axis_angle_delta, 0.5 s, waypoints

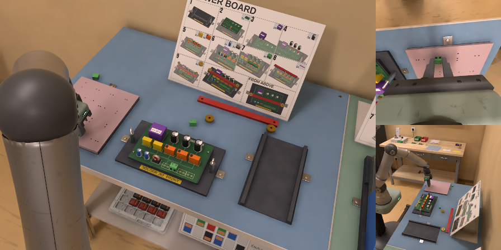R 427 280 24, 14 0 -99, -3 100 0, 19. Base. Camera -12 -209 760, 61 22 -76, 40 -91 6

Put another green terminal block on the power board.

position: 0.0 0.0 0.2; gripper: 3.4
base: 0.0 0.0 0.0
